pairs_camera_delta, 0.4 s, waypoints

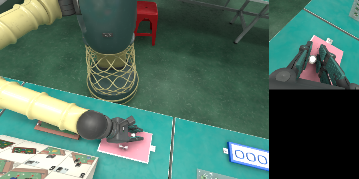R 6 192 584, 58 37 73, 5 87 -48, 21. Camera 1429, 8 -49 -87

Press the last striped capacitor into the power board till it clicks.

position x=+1 y=-3 z=-6 grip=-21
